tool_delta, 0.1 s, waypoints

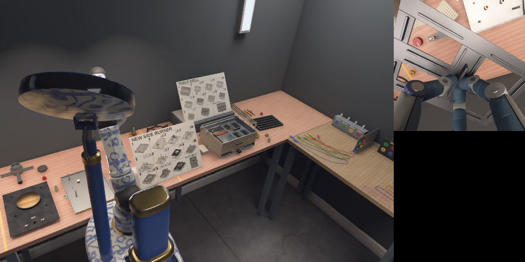R -434 893 1366, 1 100 0, -96 1 27, 1, tips 0 -12 146, 5 3 146, -6 4 145. Base. Camera 1202, 5 57 82, 100 -8 0

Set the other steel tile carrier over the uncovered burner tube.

R500500500501500500499t500510495i488493492m511493493 B500498500
